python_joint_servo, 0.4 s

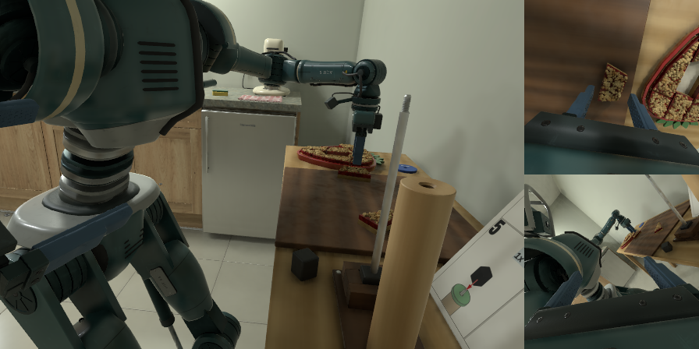R joints -32 24 60 129 -35 103 -22, 181 -292 221, 17 98 0, 79 -14 -60, 110. L joints 58 71 -58 104 -100 94 -148, 425 381 73, 0 0 -100, -3 100 0, 61. Torso joints 405. Base. Camera 397 -499 314, -23 91 -34, 96 26 5
right.servo_j([-0.556, 0.412, 1.051, 2.246, -0.610, 1.803, -0.376])
right.gripper.move(0.110)
left.servo_j([1.010, 1.232, -1.016, 1.822, -1.741, 1.633, -2.578])
left.gripper.move(0.061)
torso.move(0.405)
base.move(0.000, 0.000, 0.000)

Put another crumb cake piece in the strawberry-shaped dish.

left.servo_j([1.004, 1.233, -1.017, 1.818, -1.742, 1.625, -2.584])
